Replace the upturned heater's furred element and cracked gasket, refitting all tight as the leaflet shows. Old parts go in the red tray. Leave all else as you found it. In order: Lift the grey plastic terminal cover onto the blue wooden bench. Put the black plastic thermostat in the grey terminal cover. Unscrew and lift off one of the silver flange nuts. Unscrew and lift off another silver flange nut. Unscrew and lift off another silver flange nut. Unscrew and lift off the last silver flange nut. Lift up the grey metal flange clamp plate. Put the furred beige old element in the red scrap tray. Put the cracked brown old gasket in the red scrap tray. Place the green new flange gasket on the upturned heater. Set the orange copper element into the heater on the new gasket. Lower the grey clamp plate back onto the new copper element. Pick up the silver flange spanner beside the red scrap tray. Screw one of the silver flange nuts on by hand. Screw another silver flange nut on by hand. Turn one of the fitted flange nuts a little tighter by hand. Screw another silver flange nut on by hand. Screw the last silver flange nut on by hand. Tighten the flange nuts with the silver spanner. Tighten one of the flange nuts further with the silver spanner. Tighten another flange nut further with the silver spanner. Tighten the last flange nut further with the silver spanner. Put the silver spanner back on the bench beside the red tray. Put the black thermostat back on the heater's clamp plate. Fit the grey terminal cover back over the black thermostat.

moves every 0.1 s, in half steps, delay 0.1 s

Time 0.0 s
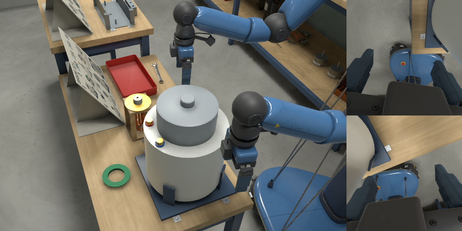C544 R510681489500600500483500598094e587639501 L542680382500600500483500598094e617646396

hold
R500494500 L500494500
R500480500e500482500 L500480500e500482500
R500464500e500464500 L500464500e500464500
R502452501e500456500 L502454501e500456500
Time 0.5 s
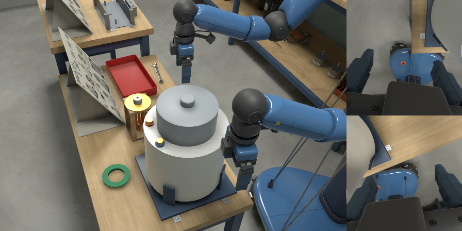C544 R510677489500600500483500598094e587638501 L542677382500600500483500598094e617645396

R504448501e500458500 L502448501e498458499
R502454501e500460500 L502454501e498460499
R500460500e500460500 L500460500e500460500
R500466500e500460500 L500466500e502460501
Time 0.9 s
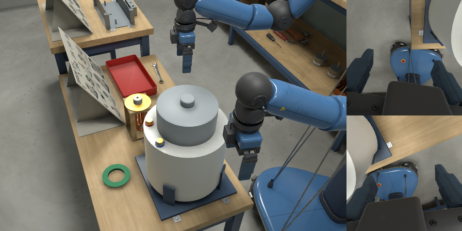C544 R510667490500600500483500598094e587628501 L543667382500600500483500598094e617635395

R500478500e502464501 L500476500e504464501
R500492500
hold
hold
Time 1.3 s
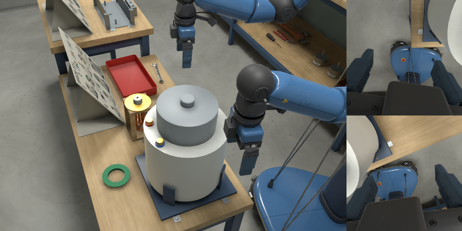C544 R510663489500600500483500598094e587621501 L542663382500600500483500598094e617628396

hold
hold
R516470502497500518500
R533440507495500534500
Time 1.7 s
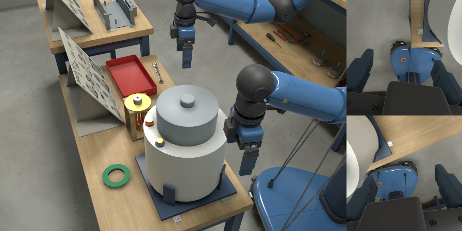C544 R510662489498600500483500598094e587621501 L542663382500600500483500598094e617629396

R545426508493500542500
R549416509492500545500
R549412509491500547500
R547412509491500547500
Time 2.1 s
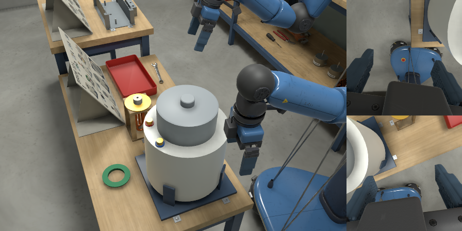C544 R520645491466594494483500598094e604632504 L543663382500600500483500598094e617629396

R541422509492500543500
R523454506495500526500
R508484502
hold
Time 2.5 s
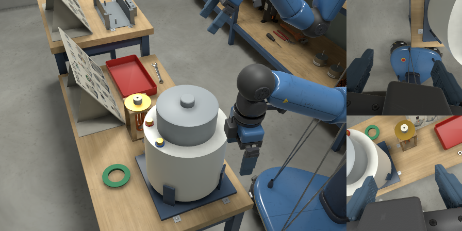C544 R527632493444582490483500598094e619637506 L543663382500600500483500598094e617629396

hold
hold
R500500500
B502497505
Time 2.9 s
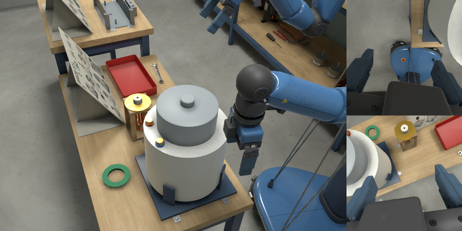C544 R527632493444582490483500598094e619637506 L542663382500600500483500598094e617629396

B507488517
B515476533
R494504505500500500500 B522466547
R489506509 B527460558
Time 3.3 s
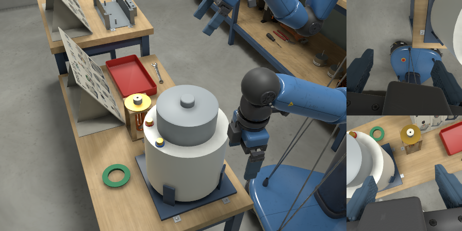C544 R521631488444582486475500597094e613637508 L544662378499600500475500597094e617629398

B529456564
B530455565
B529458562
B525463555
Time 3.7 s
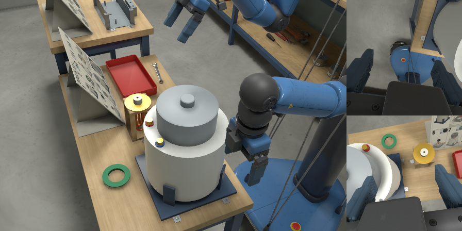C544 R499632476448582475457500590094e588637513 L543663374500600500457500590094e613629405

B518471543
B511482528
B505493512
hold
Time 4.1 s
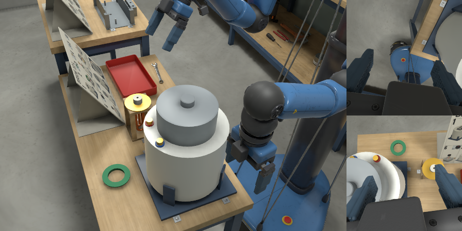C544 R489632465452582470447500585094e571637513 L544663369500600500447500585094e610629409

hold
hold
hold
hold
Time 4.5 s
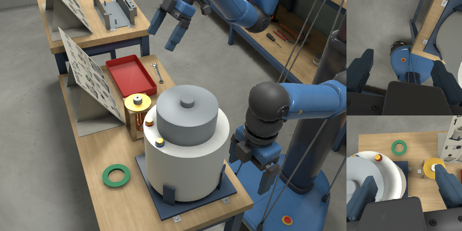C544 R491631465451582470447500585094e570637512 L546663368500600500447500585094e610629409

E498500
E482504
E452509
E419516
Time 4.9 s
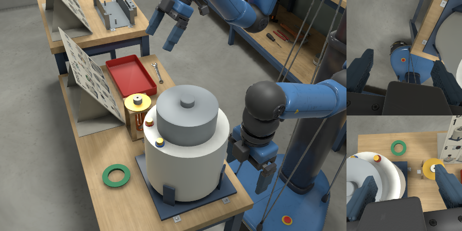C544 R489632465451582470447500585094e570637512 L545663369500600500447500585094e610629409

E395521
E388522
E400520
E428514
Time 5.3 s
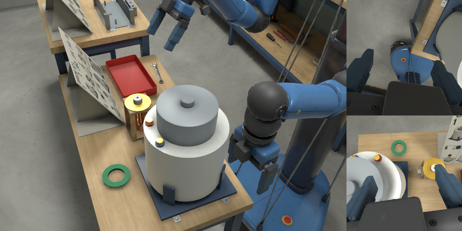C544 R490632465451582470447500585094e570637512 L546663368500600500447500585094e610629409

hold
hold
hold
hold
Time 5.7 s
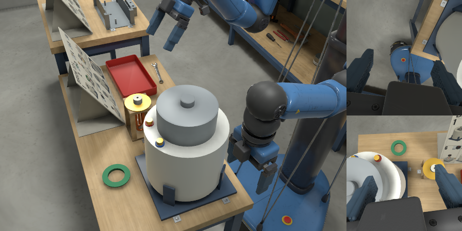C544 R490632465451582470447500585094e570637512 L545663368500600500447500585094e610629409

hold
hold
hold
R523514469502492498472
R547530439506482494500
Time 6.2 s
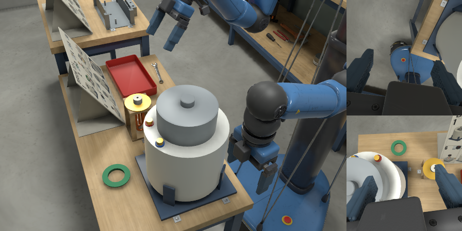C544 R490632465451582470447500585094e570637512 L545663368500600500447500585094e610629409

R556536427508478494500
R558536421506478494500
R560538421504478492500
R558538423504478492500
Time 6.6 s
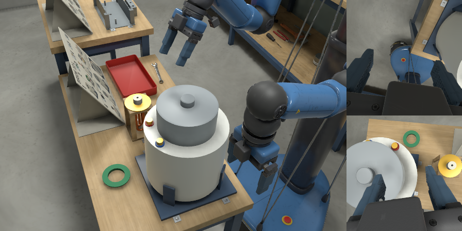C544 R501639450460585467435499576066e574637510 L545663368500600500447500585094e610629409

R554534429504478494500
R547528439502480496500
R527516465
R510504490500496498500
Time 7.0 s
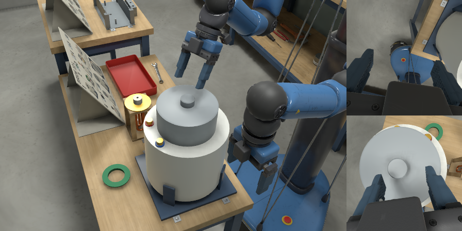C544 R513647434469588464424499564066e575637507 L545663368500600500447500585094e610629409

hold
hold
R492524494498500500496
R486546486
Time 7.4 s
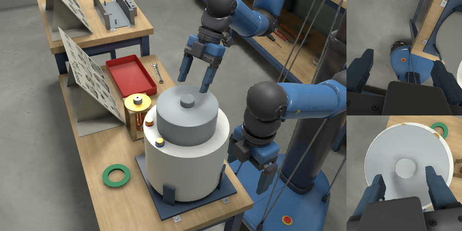C544 R514648433470588464422500563066e575637507 L545663368500600500447500585094e610629409

R486548484
R488540484
R492524490
R498508496
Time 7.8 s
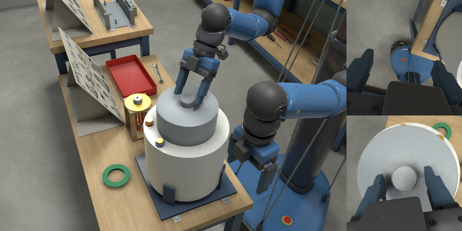C544 R511658429471588463422500563062e576637507 L545663368500600500447500585094e610629409

hold
hold
R500498500500500500492
R500500500
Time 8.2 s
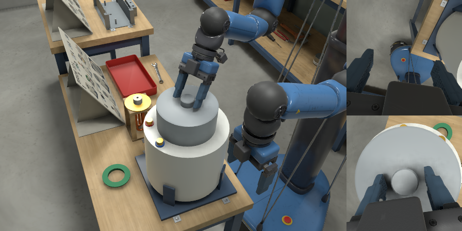C544 R511659429470588463422500563062e576637507 L545663368500600500447500585094e610629409

R500500500
R500500500500500500492
hold
R500498500500500500492
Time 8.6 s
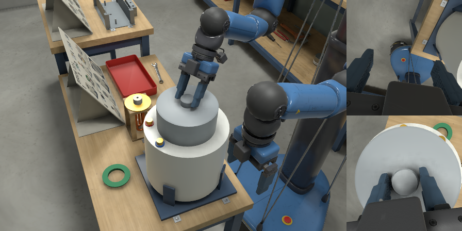C544 R511659429470588463422500563047e576637507 L545663368500600500447500585094e610629409

hold
R500498502500500500492
hold
R500498502500500500492
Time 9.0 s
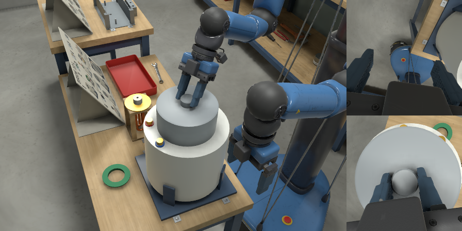C544 R511659429470588463422500563041e576637507 L545663368500600500447500585094e610629409

hold
hold
R500466500
R500434500
R502422502
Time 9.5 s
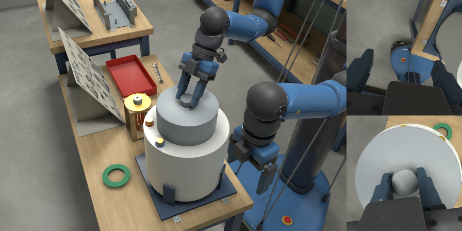C544 R511656428470588463422500563041e575637507 L545663368500600500447500585094e610629409

R502426502
R502438508
R500458520500502500500
R495478552500506500500
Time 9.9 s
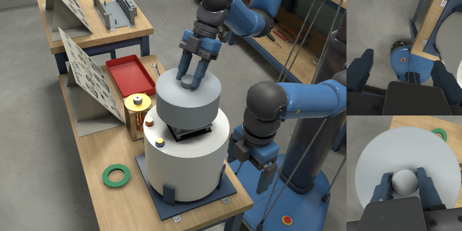C544 R511641430471588463422500563041e571635501 L545663368500600500447500585094e610629409

R494492588502508500500
R494496612502512500500
R493498622500514498500
R493500624500514500500
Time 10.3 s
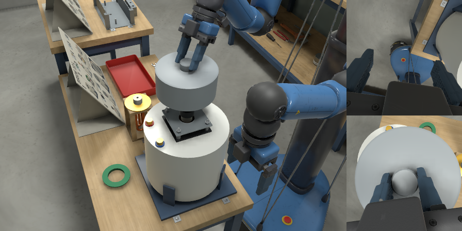C544 R510638447468589466427500568041e574637509 L545663368500600500447500585094e610629409

R493504622502514500500
R493520614502514500500
R494542602502514500500
R496572576502514500500
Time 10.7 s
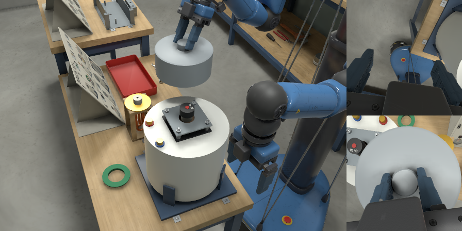C544 R508640474466589469434501575041e583639520 L545663369500600500447500585094e610629409

R497598552502516500500
R499616536502514500500
R499620526500514502500
R498622522500514502500
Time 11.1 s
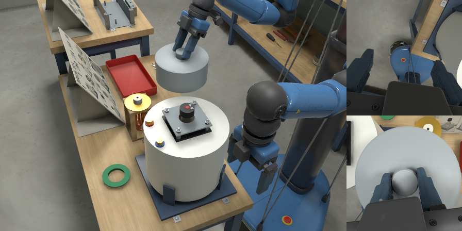C544 R507660487463589474442500582041e598638526 L545663368500600500447500585094e610629409

R500620522500512500500
R500620522500512500500
R498622522500514502500
R498620522500514502500
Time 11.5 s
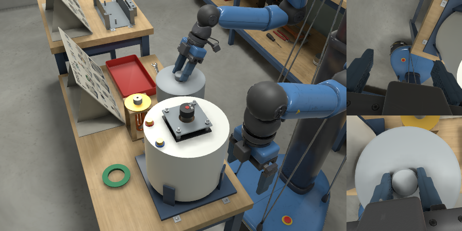C544 R506687491460589477451500587041e606637528 L545663368500600500447500585094e610629409

R500616522500512500500
R502596516500510500500
R502574512500508502500
R500552508500506502500
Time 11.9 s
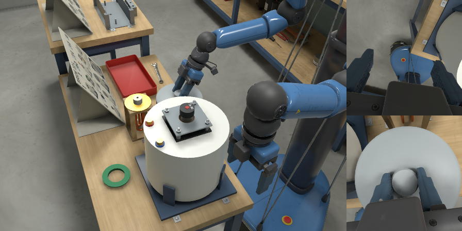C544 R506712496458589481459500591041e605637527 L545663368500600500447500585094e610629409

R500538504
R502534502
R502532502
R500518500
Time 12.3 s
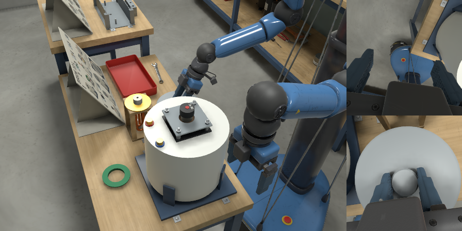C544 R506722497457588482462500592041e602638526 L545663368500600500447500585094e610629409

hold
hold
hold
hold
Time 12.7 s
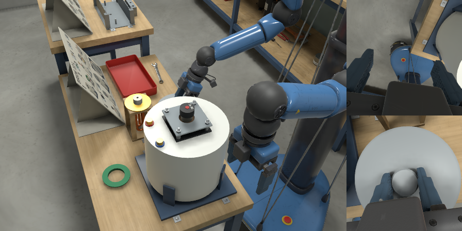C544 R506724497456588482462500592041e601638526 L545663368500600500447500585094e610629409

hold
R502500500500500500517
hold
hold
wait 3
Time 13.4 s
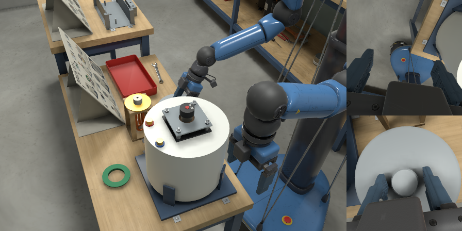C544 R506724497456588482462500592058e601638526 L545663368500600500447500585094e610629409

R506486504
R516464508
R522450504500498500506
R516442494498496500500
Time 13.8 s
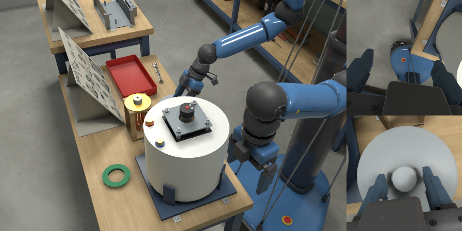C544 R508721498457588482462500592058e605637527 L545663368500600500447500585094e610629409

R508428478496490502500
R505408462494484504500
R505396448492480506500
R507394436492480508500
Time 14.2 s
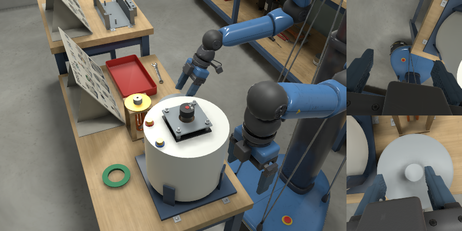C544 R510704493456587477455502589064e611636529 L546663368500600500447500585094e610629409

R506402422492480508500
R508412410492480508500
R510420398492478508500
R510430390492476510500
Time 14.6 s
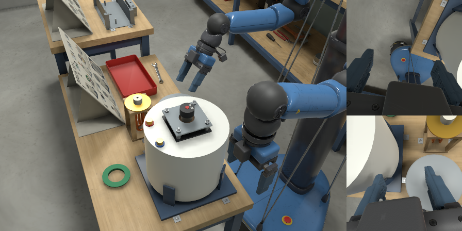C544 R512682477455583465442503581064e609636533 L546663368500600500447500585094e610629409

R510438386490478512500
R511442382490478512500
R512448386492480510500
R510456392492482510500
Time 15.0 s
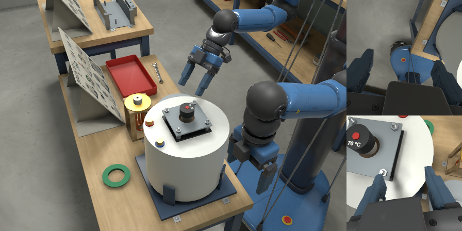C544 R515668452455576453429501570064e599638532 L545663368500600500447500585094e610629409

R508468422494488508500
R505484464
R502496492498498500500
hold
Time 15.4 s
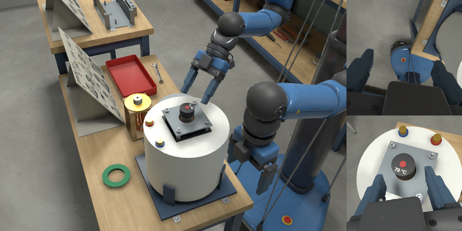C544 R516661435456572447423499564064e592639526 L545663368500600500447500585094e610629409

hold
R488518486500500500496
R477536472500498500500
R475538471
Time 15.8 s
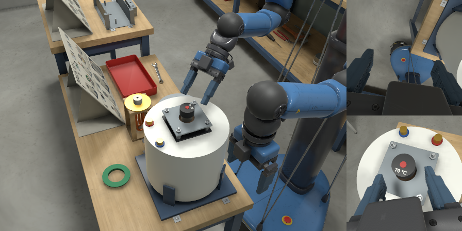C544 R515663434456572446423500563064e591639525 L546662369500600500447500585094e610629409

R481532476
R490518484
R496506496
hold
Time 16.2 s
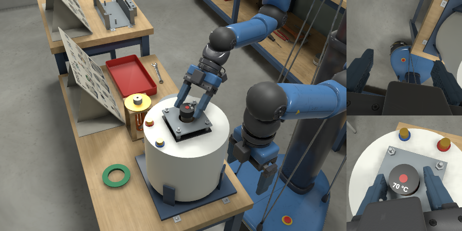C544 R511670429457572446422500563060e588639521 L545663368500600500447500585094e610629409

hold
R502500500500500500496
R500500498
R500500498500500500496
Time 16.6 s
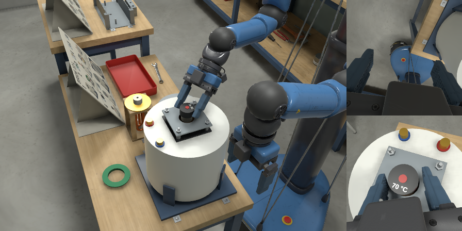C544 R511670429456572446422500563056e587639521 L546663369500600500447500585094e610629409

hold
R500498502500500500496
R500498502
R500500500500500500496
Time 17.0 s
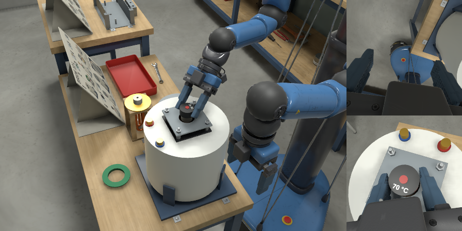C544 R511670429456572446422500563048e587639521 L545663368500600500447500585094e610629409

hold
R500500500500500500496
hold
R500500500500500500496
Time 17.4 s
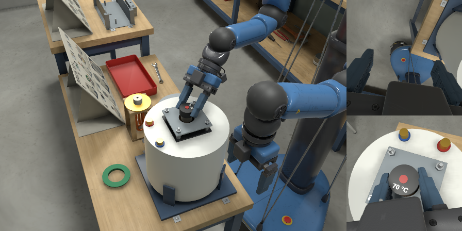C544 R511670429456572446422500563043e587639521 L545663368500600500447500585094e610629409

hold
R500500500500500500505
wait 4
R502500498
hold
hold
hold
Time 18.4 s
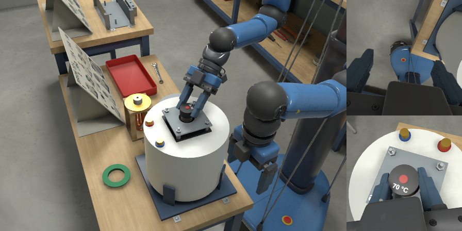C544 R511670429456572446422500563042e587639521 L545663368500600500447500585094e610629409

R500478502
R498462508
R491474532504504494500
R481496564510508486500
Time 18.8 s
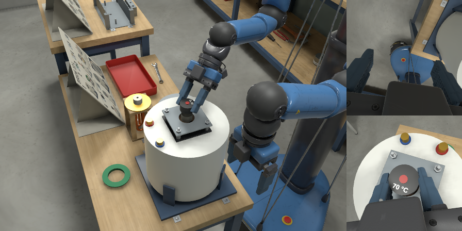C544 R511665430457572446422501563042e587639521 L545663368500600500447500585094e610629409

R472512595512512478500
R464522615515514474500
R463532621517516474500
R465542617519518474500
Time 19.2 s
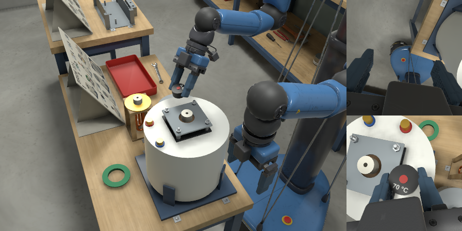C544 R504668452466584457429507570042e587639522 L545663369500600500447500585094e610629409

R468558609521518472500
R472576601521520472500
R476594585521520474500
R482606570523520475500
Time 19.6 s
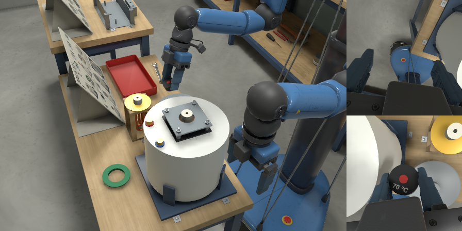C544 R497683475480595474442510581042e583639520 L545663368500600500447500585094e610629409

R487614558524520477500
R491616548524520479500
R493604540522518482500
R495586532520514486500
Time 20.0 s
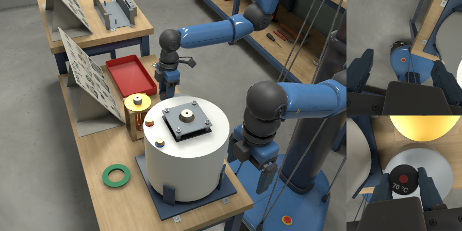C544 R495708487495600493456504589042e574638517 L545663369500600500447500585094e610629409

R498560520512508492500
R498538510504504498500
R500528506
R500526502
